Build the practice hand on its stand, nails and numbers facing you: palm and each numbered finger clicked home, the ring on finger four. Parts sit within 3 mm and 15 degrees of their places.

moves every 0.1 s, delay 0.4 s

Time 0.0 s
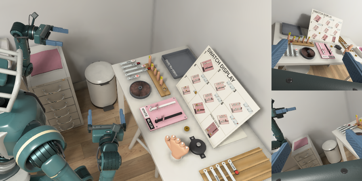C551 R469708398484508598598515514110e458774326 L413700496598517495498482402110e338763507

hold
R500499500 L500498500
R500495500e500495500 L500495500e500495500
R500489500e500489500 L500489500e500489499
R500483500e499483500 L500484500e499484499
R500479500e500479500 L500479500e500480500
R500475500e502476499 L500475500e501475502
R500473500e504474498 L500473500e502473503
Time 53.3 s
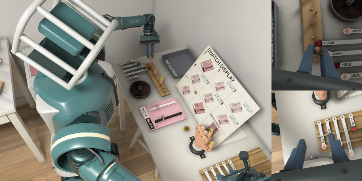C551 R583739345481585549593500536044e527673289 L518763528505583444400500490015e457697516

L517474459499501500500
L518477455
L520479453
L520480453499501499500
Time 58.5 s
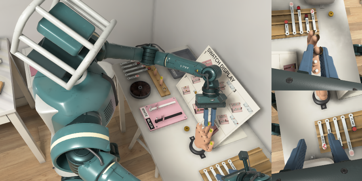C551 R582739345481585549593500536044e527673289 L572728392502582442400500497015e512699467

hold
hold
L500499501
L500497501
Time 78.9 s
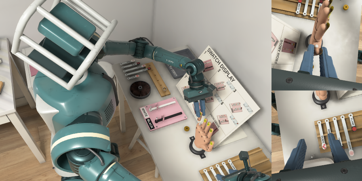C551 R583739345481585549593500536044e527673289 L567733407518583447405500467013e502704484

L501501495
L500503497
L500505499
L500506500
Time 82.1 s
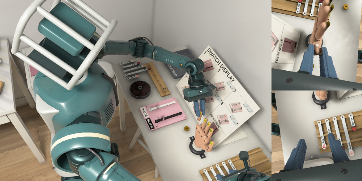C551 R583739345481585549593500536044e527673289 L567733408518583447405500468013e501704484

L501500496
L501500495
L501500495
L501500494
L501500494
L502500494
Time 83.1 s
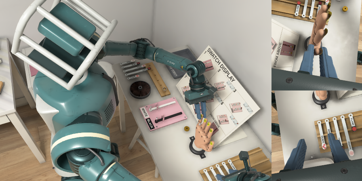C551 R583739345481585549593500536044e527673289 L568734404518583447405500468013e503704482

L500506500
L500507500
L500510500
L500512500
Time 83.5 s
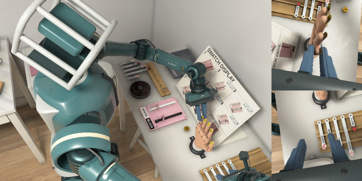C551 R583739345481585549593500536044e527673289 L568735403518583447405500468013e503704481

L500515500
L500518500
L502501500500500500500
L501501500501500501500
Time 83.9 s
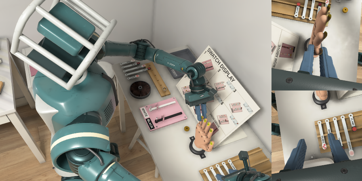C551 R582739345481585549593500536044e527673289 L568735403519582447405501468013e503704481

hold
hold
hold
hold
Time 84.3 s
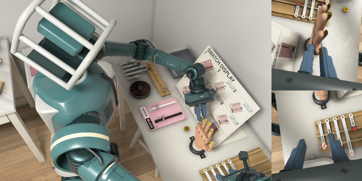C551 R583740345481585549593500536044e527673289 L568735403518583447405500468013e503705481

L500497499500500500500
L500495499
hold
hold
hold
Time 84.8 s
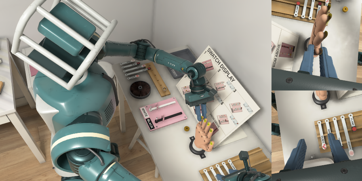C551 R583739345481585549593500536044e527673289 L568735403518583447405500468013e503704481

L500501500
L500503500
L500504500
L500504500
L500504500
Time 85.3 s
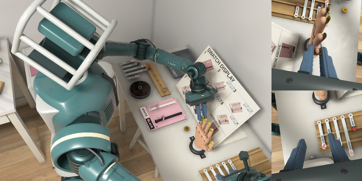C551 R583739345481585549593500536044e527673289 L568734403518583447405500468013e504704481

L500505500
hold
hold
hold
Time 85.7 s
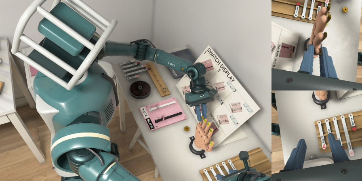C551 R583739345481585549593500536044e527673289 L568735403518583447405500468013e503704481

hold
hold
L500505501
hold
L501505500
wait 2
L500505499
hold
L500505500
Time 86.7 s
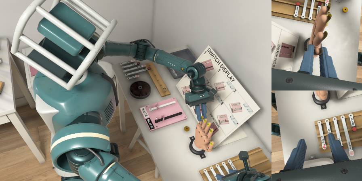C551 R583739345481585549593500536044e527673289 L568735403518583447405500468013e503704481

hold
L500505500500500501500
L500506500
L500507500
L499509500
L500505500
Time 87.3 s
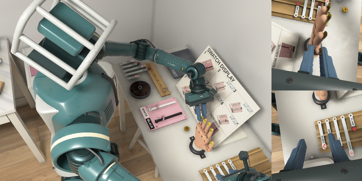C551 R583739345481585549593500536044e527673289 L568735403518583447405500468013e503704481

L499505500
L500508500
L500510500
L500511500
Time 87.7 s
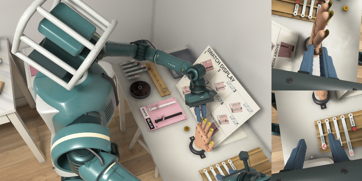C551 R583739345481585549593500536044e527673289 L568737403518583447405500468013e503705481

L499512500
hold
L499512500501500502500
L499513501
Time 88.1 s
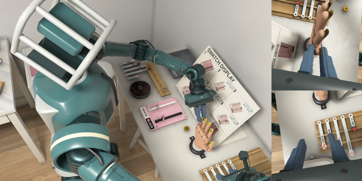C551 R582739345481585549593500536044e527673289 L568737403518582446405500468013e503705481

hold
L501501500500500500500
hold
hold
hold
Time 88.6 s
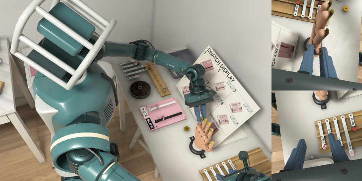C551 R582739345481585549593500536044e527673289 L568737403518582446405500468013e502705481

hold
hold
L501499500
L501497500
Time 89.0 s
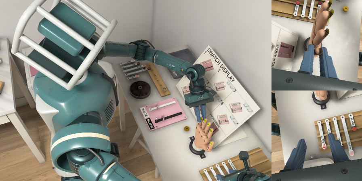C551 R583739345481585549593500536044e527673289 L568737403518582446405500468013e502705481

hold
hold
L500500500500500500500
hold
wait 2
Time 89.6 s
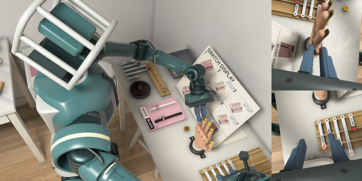C551 R583739345481585549593500536044e527673289 L568737403518583447405500468013e503705481

L500500500499500500512
hold
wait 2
L500500501
L499491504
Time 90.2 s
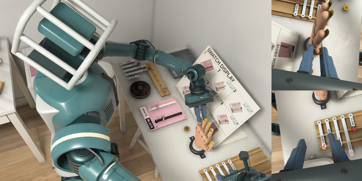C551 R583739345481585549593500536044e527673289 L568737403518583447405500468024e503705481

L497481509500499500513
L494479517499497500500
L490483525499493500500
L487496531500489500500
L486510533500485500500
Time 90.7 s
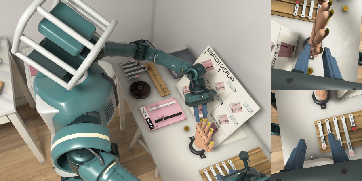C551 R583739345481585549593500536044e527673289 L568734404518583447405500468026e503704483

L485518534500482500500
L485519534500482500500
L485519534500482500500
L485520535499482500500
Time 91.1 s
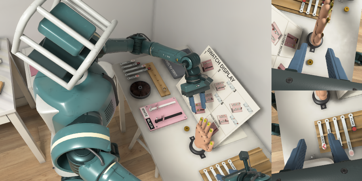C551 R583739345481585549593500536044e527673289 L564730415525582449410500456038e494703493

L484519535499482500500
L484519535500482500500
L484519535500482500500
L484520535500482500500
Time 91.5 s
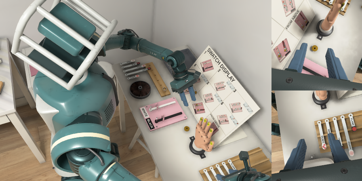C551 R583739345481585549593500536044e527673289 L558737428536582456423500436038e483705501

L484520535500482499500
L484519535500482499500
L483519536500482500500
L483519536500482500500
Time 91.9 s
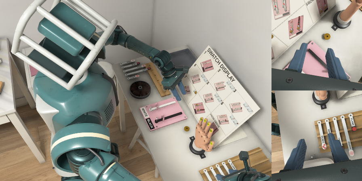C551 R583739345481585549593500536044e527673289 L551745443547582467443500418038e468705509

L483519536500481500500
L484519535500482500500
L486521531500484500500
L490523526500487500500
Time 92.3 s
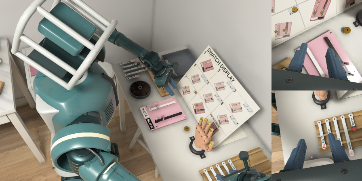C551 R583739345481585549593500536044e527673289 L543754460555581482470500405038e452700515

L495526519500491500500
L500528511500494500500
L503524505
L504518502
